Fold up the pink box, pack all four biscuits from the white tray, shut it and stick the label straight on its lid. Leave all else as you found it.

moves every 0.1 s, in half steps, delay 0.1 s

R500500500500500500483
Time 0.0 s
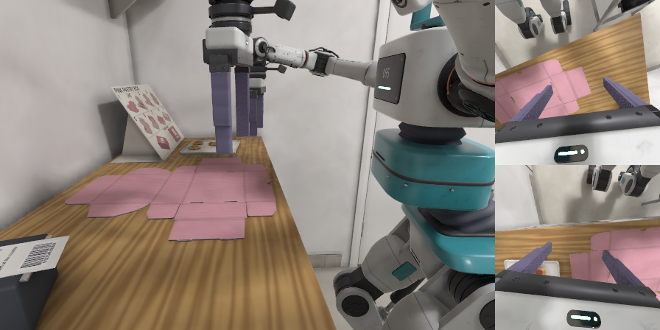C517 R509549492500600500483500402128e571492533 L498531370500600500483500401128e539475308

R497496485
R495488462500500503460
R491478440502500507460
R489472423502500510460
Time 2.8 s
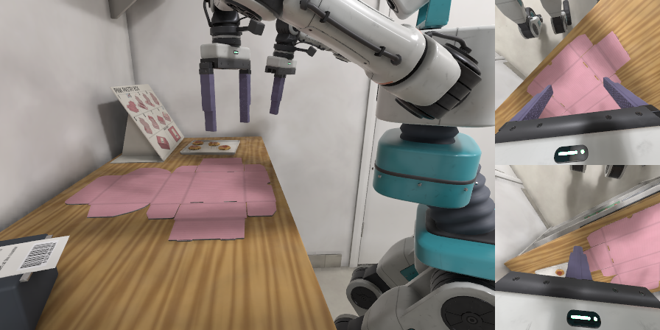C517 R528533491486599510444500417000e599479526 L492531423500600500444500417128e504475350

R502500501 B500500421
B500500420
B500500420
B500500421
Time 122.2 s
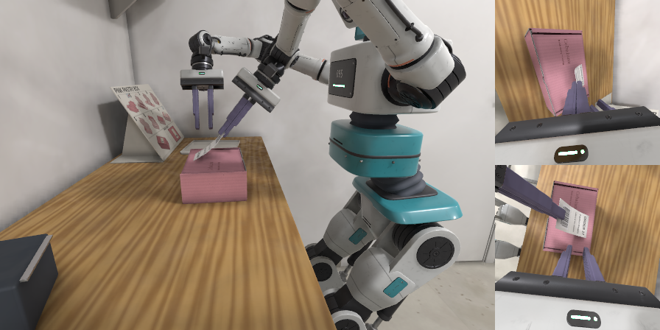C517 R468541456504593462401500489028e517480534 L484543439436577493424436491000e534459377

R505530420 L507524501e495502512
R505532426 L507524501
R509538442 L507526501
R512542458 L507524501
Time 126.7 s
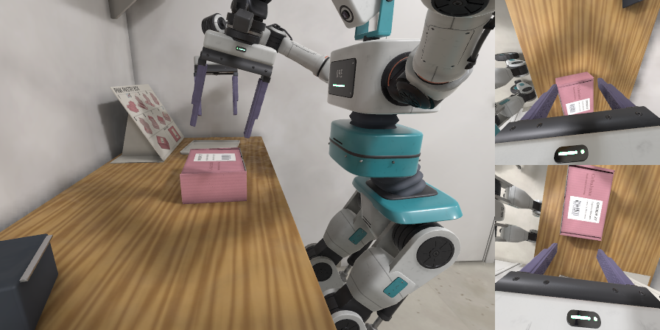C517 R477530475502598481401500489100e526469543 L489530392472595514405475484101e562477332

hold
R499502502
hold
R500500500
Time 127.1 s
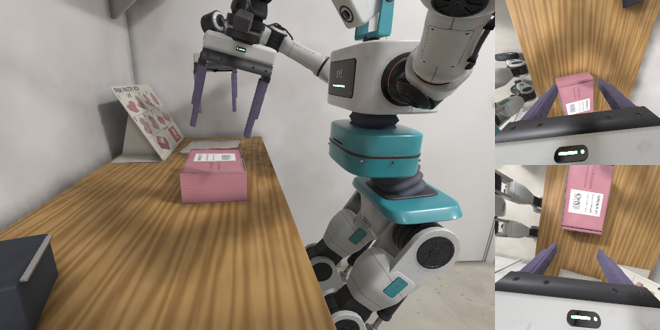C517 R477530476502598483401500489100e526468543 L489530392472595514405475484101e562477332

hold
hold
hold
hold
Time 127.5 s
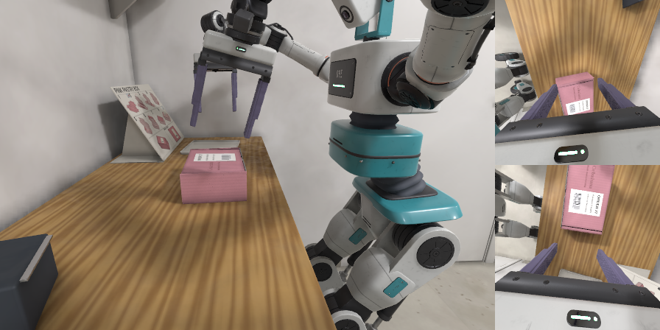C517 R477530476502598483401500489100e526468543 L489530392472595514405475484101e562477332

hold
hold
hold
hold
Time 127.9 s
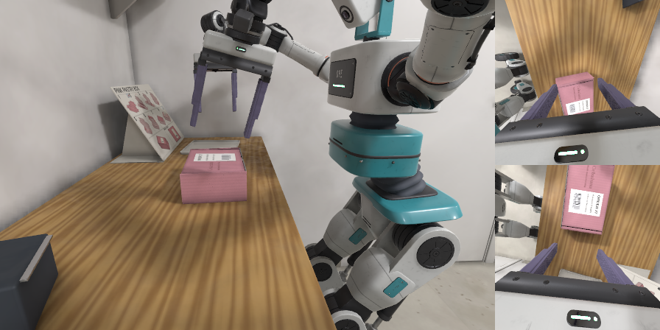C517 R477530476502598483401500489100e526468543 L489530392472595514405475484101e562477332

done
